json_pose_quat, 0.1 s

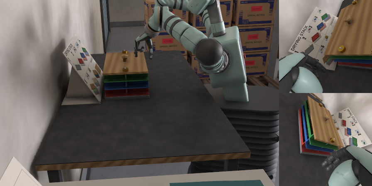R 516 -365 1048, 1 0 -100, 43 90 0, 45, tips 13 11 105, 17 68 105, 3 68 105. L 401 291 1077, 0 1 -100, -96 28 0, 41, tips 13 -3 105, 13 -76 105, 6 -37 62. Base. Camera 47 1515 1444, 27 -88 -39, -96 -28 -3
{"right": {"position": [0.516, -0.365, 1.048], "rotation": [0.003, 0.220, 0.975, 0.002], "gripper": 0.045, "thumb": [0.013, 0.011, 0.105], "index": [0.017, 0.068, 0.105], "middle": [0.003, 0.068, 0.105]}, "left": {"position": [0.401, 0.291, 1.077], "rotation": [0.002, -0.599, 0.801, 0.003], "gripper": 0.041, "thumb": [0.013, -0.003, 0.105], "index": [0.013, -0.076, 0.105], "middle": [0.006, -0.037, 0.062]}, "base": [0.000, 0.000, 0.000]}

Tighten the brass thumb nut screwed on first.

{"done": true}
